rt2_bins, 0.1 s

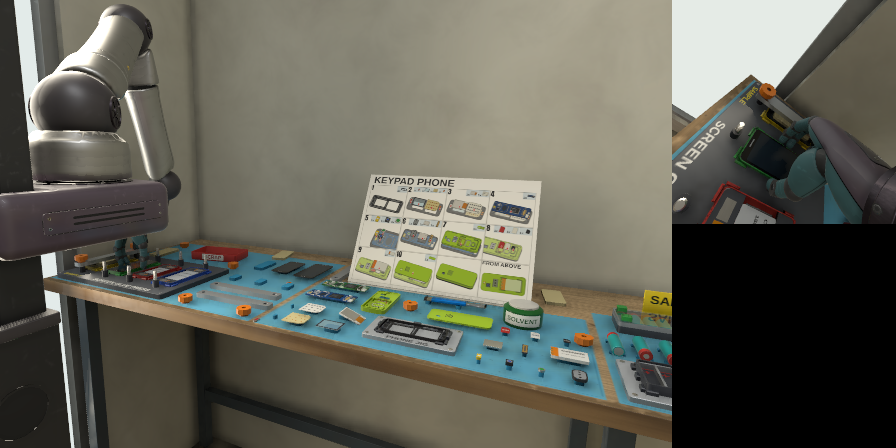R 391 316 830, 0 0 -100, 0 100 0, 57, tips 15 11 125, 23 83 126, 6 82 125, -10 41 59, -22 41 53. Base. Camera -368 -639 1130, 89 43 -17, 44 -90 2

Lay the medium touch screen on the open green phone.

0 128 128 129 128 128 128 102 128 128 128 128 128 128 128 128 128 128 127 129 128 127 129 128 128 128
